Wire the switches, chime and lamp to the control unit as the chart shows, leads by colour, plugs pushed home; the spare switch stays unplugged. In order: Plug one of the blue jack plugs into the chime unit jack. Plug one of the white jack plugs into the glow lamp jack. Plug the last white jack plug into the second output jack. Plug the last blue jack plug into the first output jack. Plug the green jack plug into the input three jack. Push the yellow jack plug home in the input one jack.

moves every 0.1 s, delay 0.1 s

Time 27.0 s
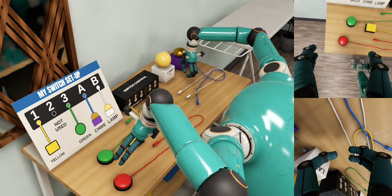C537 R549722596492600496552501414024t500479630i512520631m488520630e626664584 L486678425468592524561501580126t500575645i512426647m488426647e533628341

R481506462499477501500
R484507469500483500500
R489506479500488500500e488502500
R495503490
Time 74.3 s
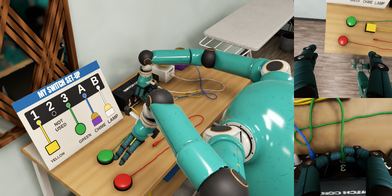C537 R494730559495600504437500423005t500488629i512508630m488511630e571678563 L487678424468592524561501580126t500575645i512426647m488426647e533627341

R501497499t500490502i500512501m500510500
R504489497t500494501i500507501m500509501
R507483494500498500500t500498499i500502500m500505500
R511482491500493500500m500500501
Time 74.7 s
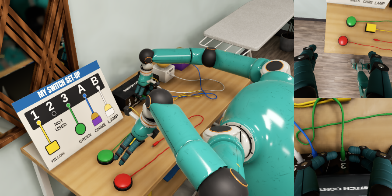C537 R495727559495600504437500422025t500478630i512520631m488521630e571677563 L486678425468592524561501580126t500575645i512426647m488426647e533627341

R514485488500485500500t500501500m500498500
R516490486500476500500
R517496484500470500500
R517499484500469500500
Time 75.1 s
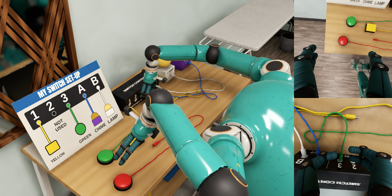C537 R501722553493600503460500408024t500479630i512520630m488520631e576675567 L486678425468592524561500580126t500575645i512426647m488426647e533627341

R515500486500469500500
R511500490500469500500
R508501493499469500500e508498505
R507502493499469501500e508497505
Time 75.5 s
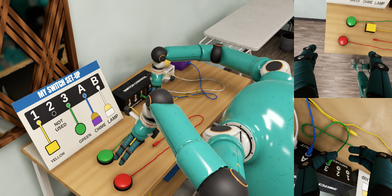C537 R507722548492600500506500400024t500479630i512520630m488520631e581676570 L486678425468592524561500580126t500575645i512426647m488426647e533627341

R507502493500469501500
R508503493500469500500
R508503493500469500500
R508503493499469500500
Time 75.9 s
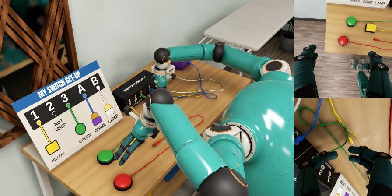C537 R510723545493600496550500414024t500479630i512520630m488520631e583675572 L486678424468592524561500580126t500575645i512426647m488426647e533627341

R508502492499469501500
R508503492500469501500
R508503492500469500500
R508503493500470500500
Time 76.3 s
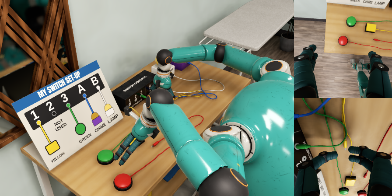C537 R513724541495600493584501445024t500479630i512520630m488520631e585676573 L486678425468592524561501580126t500575645i512426647m488426647e533627341

R506502494500475501500
R504502496500482501500
R503501498500489500500
hold
